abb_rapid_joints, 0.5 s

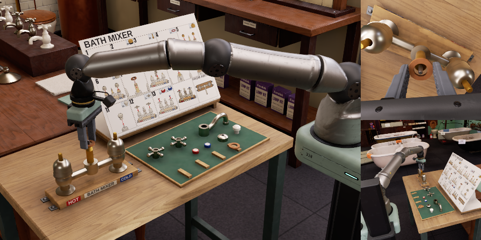R joints 30 70 -25 33 24 80 16, 622 -438 975, 0 0 -100, 87 50 0, 36. Torso joints 582. Base. Camera 1186 677 1680, -56 -69 -47, -77 64 -1
MoveAbsJ [30.2,70.4,-25.3,32.7,24.2,79.7,16.1], vmax, fine, tool0;
g_MoveTo 35.8;
Set_torso [582.3];
Set_base [0.0,0.0,0.0];

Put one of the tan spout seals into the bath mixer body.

MoveAbsJ [30.1,71.0,-25.1,33.6,24.2,78.2,15.9], vmax, fine, tool0;
g_MoveTo 25.8;
Set_base [0.1,-0.1,0.0];
